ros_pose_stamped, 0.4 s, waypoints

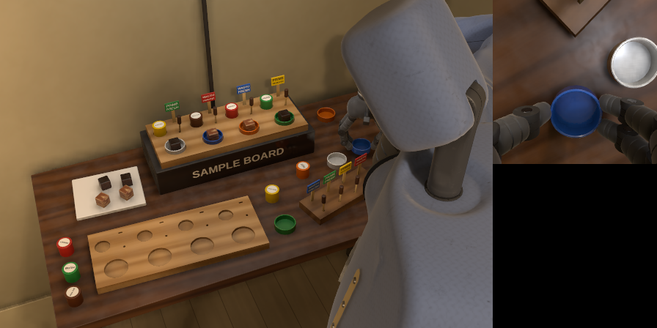R 217 -967 43, 1 0 -100, 100 6 1, 52, tips 0 -38 177, 15 36 178, -15 37 178. Base. Camera 110 559 1298, 23 -71 -66, -96 -27 -4
pose: {position: {x: 0.2169, y: -0.9671, z: 0.0433}, orientation: {x: 0.684, y: 0.729, z: 0.004, w: 0.003}}
gripper: {position: 0.0517}
thumb: {thumb_x: 0.0000, thumb_y: -0.0377, thumb_z: 0.1766}
index: {index_x: 0.0152, index_y: 0.0362, index_z: 0.1776}
middle: {middle_x: -0.0152, middle_y: 0.0368, middle_z: 0.1778}
base: {forward: 0.0000, left: 0.0000, turn_left: 0.000}

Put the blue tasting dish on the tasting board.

pose: {position: {x: 0.2671, y: -0.9039, z: 0.0813}, orientation: {x: 0.685, y: 0.729, z: 0.004, w: 0.003}}
gripper: {position: 0.0368}
thumb: {thumb_x: 0.0000, thumb_y: -0.0321, thumb_z: 0.1757}
index: {index_x: 0.0152, index_y: 0.0321, index_z: 0.1769}
middle: {middle_x: -0.0152, middle_y: 0.0317, middle_z: 0.1770}
